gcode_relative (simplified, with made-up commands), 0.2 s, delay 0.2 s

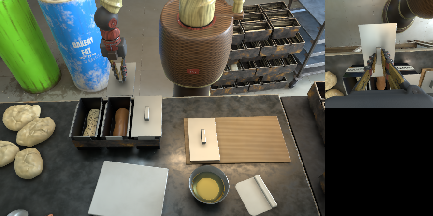R 364 -305 130, -1 1 -100, -10 99 1, 15. Camera 1139 -6 946, -60 -10 -80, -11 99 -4

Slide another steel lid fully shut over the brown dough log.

G91 G1 X11.8 Y1.1 Z-0.3 A0.0 B0.0 C0.0 S0.0
